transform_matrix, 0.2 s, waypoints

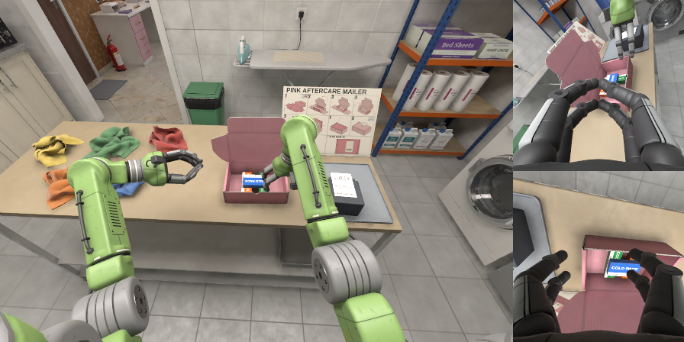R 594 -81 954, 20 7 -98, -15 99 4, 90, tips 18 -53 146, 18 53 147, -18 53 146, -18 -54 146. L 579 188 1048, 48 -81 -34, -81 -25 -54, 0, tips 18 6 146, 18 -7 146, -18 -6 145, -18 7 146. Base. Head 0 46. Camera 113 2 1514, 69 0 -72, 1 -100 0
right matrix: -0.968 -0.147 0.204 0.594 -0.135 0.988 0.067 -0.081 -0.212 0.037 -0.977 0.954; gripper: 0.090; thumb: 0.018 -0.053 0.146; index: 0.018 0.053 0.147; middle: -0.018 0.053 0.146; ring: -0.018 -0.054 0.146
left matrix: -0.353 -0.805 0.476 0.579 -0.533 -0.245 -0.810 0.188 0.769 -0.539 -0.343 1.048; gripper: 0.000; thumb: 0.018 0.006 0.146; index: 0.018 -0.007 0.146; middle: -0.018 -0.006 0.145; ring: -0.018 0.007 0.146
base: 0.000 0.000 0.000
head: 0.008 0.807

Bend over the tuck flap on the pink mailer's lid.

right matrix: -0.869 -0.403 0.287 0.634 -0.357 0.912 0.202 -0.108 -0.343 0.073 -0.936 0.976; gripper: 0.063; thumb: 0.018 -0.043 0.147; index: 0.018 0.034 0.147; middle: -0.018 0.033 0.146; ring: -0.018 -0.035 0.146
left matrix: -0.351 -0.802 0.483 0.656 -0.536 -0.251 -0.806 0.140 0.768 -0.541 -0.342 1.095; thumb: 0.018 0.003 0.145; index: 0.018 -0.004 0.144; middle: -0.018 -0.003 0.144; ring: -0.018 0.004 0.145
head: 0.005 0.814
